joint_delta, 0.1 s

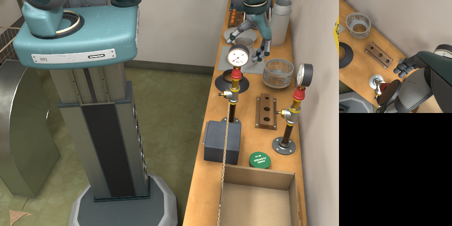R joints -92 41 98 34 18, 14 509 319, -17 -48 -86, 22 83 -51, 79, tips 14 0 125, 21 93 125, 4 94 126. Torso joints 903. Base. Camera 832 285 862, -72 -1 -70, 4 100 -5

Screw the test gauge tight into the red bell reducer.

R513528466567487491t501503500i500496500m500496500
